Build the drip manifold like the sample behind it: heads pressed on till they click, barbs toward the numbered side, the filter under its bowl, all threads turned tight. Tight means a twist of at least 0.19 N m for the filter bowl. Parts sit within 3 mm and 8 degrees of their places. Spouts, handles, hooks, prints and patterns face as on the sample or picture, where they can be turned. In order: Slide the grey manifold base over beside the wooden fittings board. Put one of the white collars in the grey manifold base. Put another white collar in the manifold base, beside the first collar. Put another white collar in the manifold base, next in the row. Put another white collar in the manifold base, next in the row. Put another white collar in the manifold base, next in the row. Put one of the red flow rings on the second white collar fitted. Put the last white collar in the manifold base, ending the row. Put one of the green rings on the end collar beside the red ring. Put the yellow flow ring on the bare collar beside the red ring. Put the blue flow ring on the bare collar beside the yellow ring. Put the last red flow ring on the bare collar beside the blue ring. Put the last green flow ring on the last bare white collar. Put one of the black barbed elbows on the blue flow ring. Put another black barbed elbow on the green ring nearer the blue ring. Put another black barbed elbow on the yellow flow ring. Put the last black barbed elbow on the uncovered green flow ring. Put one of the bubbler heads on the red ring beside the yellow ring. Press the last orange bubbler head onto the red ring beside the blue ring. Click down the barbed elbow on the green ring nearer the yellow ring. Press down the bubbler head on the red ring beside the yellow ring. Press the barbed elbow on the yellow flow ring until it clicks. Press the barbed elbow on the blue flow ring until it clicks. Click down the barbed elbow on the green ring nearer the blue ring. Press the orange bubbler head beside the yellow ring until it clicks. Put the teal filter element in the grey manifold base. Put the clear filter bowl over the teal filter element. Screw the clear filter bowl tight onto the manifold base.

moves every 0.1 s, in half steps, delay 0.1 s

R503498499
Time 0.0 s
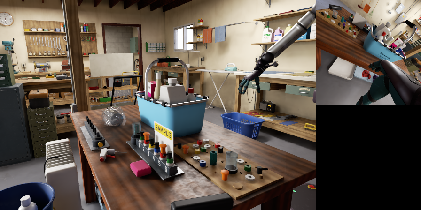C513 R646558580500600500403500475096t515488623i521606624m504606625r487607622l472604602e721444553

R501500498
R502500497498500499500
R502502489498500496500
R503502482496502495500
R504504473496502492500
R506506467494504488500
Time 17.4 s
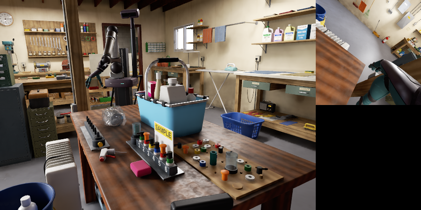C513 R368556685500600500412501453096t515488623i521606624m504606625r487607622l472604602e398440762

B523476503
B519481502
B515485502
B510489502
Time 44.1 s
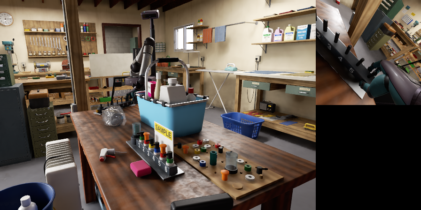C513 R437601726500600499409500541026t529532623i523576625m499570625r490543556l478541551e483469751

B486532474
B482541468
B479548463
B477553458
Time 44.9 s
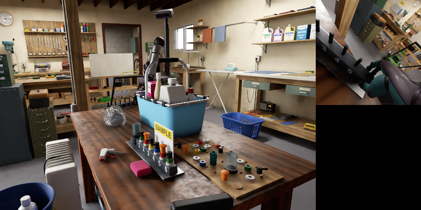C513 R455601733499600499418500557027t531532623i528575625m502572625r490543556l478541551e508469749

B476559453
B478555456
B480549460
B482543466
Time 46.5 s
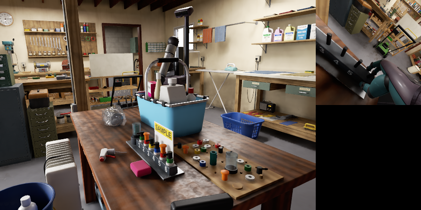C513 R485601737500600500435500576028t528531623i527575625m501572625r490543556l478541551e536469740

hold
R499498502500500500500t499544474i494474492m504474488
Rt498519493i498490498m502490497
Rt500499500i501501500m499500500
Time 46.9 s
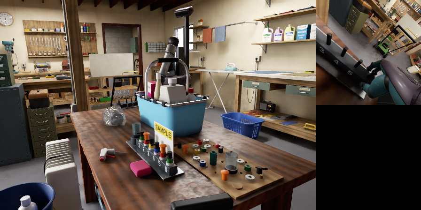C513 R485601738500600500435500576028t527531623i526575625m502573625r490543556l478541551e536469740

R499500502t500497500i501503500m498503500
Rt500496500i501505500m499505500
Rt495483500i499512500m501513500r500499502l500499503
Rt491484501i498508500m504509500r500498506
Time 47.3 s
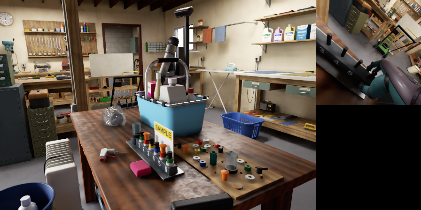C513 R485601738500600500435500576038t527526623i527579625m501577626r490543556l478541551e536469740

Rt491490501i497501500m504502500r500499504l501497504
R501498503t493498500i498495500m503496500r500497504l501499504
R501494503t496501500i499495500m502496500r500498504l501499504
R501486503l500501503
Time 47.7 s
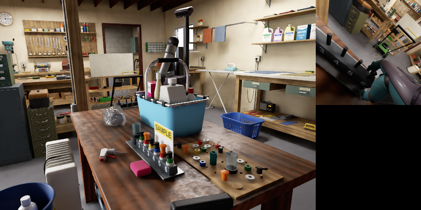C513 R485601738500600500435500576054t517513624i524582626m505581626r490540562l479539557e536469740

R497470501r500500502l500500502
R492454497t499500500r500500502
R481444489
R464442478500502500500r500501501
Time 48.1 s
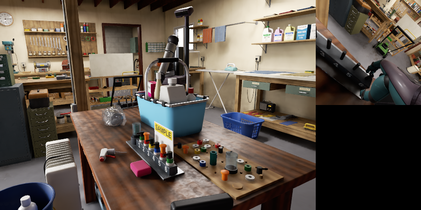C513 R484597737500600500435500576053t516513624i524581625m506580626r490539565l478539559e536466743

R441454462
R420468450500504500500
R404482439500504500500
R393490433500506500500
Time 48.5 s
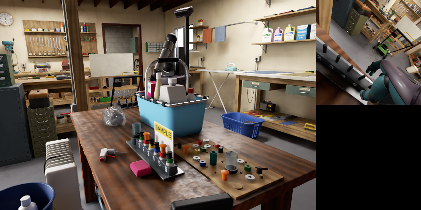C513 R476588731500600500436500577053t515513624i524581625m506580626r490540566l478539559e531463745

R388496430500506500500
R387498427499506502500e426548463
R387498427499506502500e425554465
R389498428
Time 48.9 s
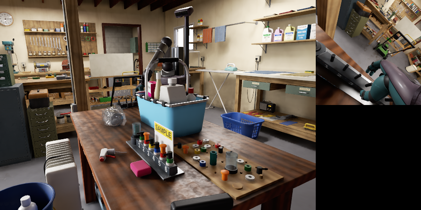C513 R455587717500600500440500580053t515513624i524581625m506580626r490540566l479539559e520470739

R394498432498504499500
R401500436498504499500
R415502447
R430506457499504502500
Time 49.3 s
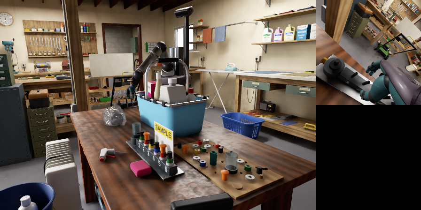C513 R437587705500600500442500581053t515513624i524581625m506580626r490540566l479539559e508480733

R450518470
R465532481
R481544489
R491550496
